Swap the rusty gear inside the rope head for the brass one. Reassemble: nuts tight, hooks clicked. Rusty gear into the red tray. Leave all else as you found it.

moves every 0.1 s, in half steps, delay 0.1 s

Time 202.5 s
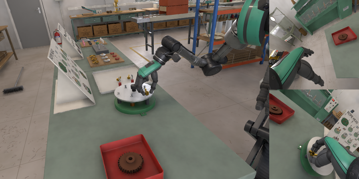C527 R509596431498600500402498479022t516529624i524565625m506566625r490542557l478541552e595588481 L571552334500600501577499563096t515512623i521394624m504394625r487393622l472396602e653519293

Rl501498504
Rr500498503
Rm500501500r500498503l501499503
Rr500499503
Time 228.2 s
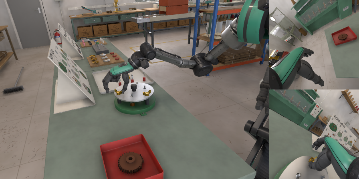C527 R473594432474597498404474493053t511511624i524579625m506579626r490540566l478539560e578584472 L572552334500600501577499563096t515512623i521394624m504394625r487393622l472396602e653519293

R468500495t505502500
R471500509t504504500
R476498518t503506500
R482498521t501508500
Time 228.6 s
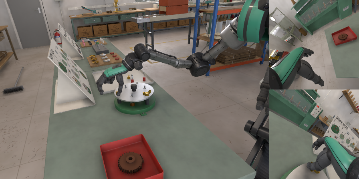C527 R467595431474597498404474493056t517508624i524579625m506579626r490540566l478539560e574582471 L572552334500600501577499563096t515512623i521394624m504394625r487393622l472396602e653519293

R485498519t499510500
R491500516t497511500
R492500515t494513500
Rt492514499
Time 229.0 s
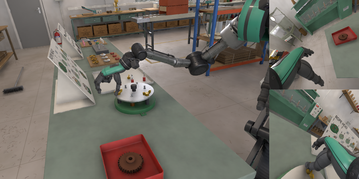C527 R465594434474597498404474493057t522507625i524579625m506579626r490540566l478539560e574582471 L572552334500600501577499563096t515512623i521394624m504394625r487393622l472396602e653519293

Rt491515499
Rt489516499
Rt488517498
Rt487518498
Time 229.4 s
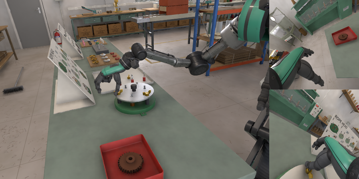C527 R465594434474597498404474493055t522509625i524579625m506579626r490540566l478539560e574582471 L572552334500600501577499563096t515512623i521394624m504394625r487393622l472396602e653519293

R498498501t487518497
R509494486t486519497
R513486482
R508470489t490512497
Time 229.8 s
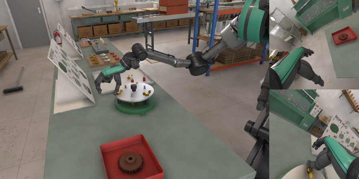C527 R466594432474597498404474493047t516517624i524579625m506579626r490540566l478539560e574582471 L572552334500600501577499563096t515512623i521394624m504394625r487393622l472396602e653519293

R507458512501500497500t500503500i500495500m500494500
R512454543501506493500t505499502i500489500
R518468572501510488500i500493500m500494500
R521484593501510488500t504498501i500495500m500494500
